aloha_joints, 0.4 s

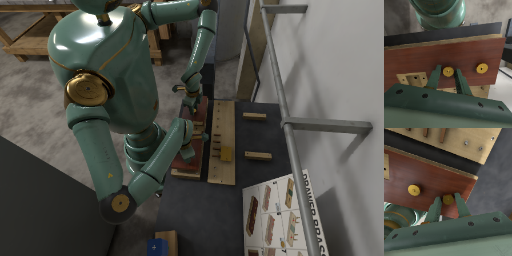R joints 61 58 -81 131 94 -104 -106, 334 -226 90, 0 0 -100, 52 -85 0, 34. L joints 109 8 -130 118 97 -60 107, 332 43 91, 0 0 -100, 32 95 0, 33. Torso joints 323. Base. Camera 451 -567 811, -13 56 -82, 99 14 -6
[1.897, 0.135, -2.268, 2.058, 1.698, -1.041, 1.860, 0.30, 1.068, 1.009, -1.410, 2.285, 1.639, -1.817, -1.850, 0.31, 0.323, 0.000, 0.000, 0.000]

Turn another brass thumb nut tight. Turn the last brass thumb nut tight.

[1.936, 0.102, -2.308, 2.054, 1.707, -0.974, 2.705, 0.13, 1.054, 1.008, -1.395, 2.287, 1.639, -1.828, -2.702, 0.12, 0.323, 0.000, 0.000, 0.000]
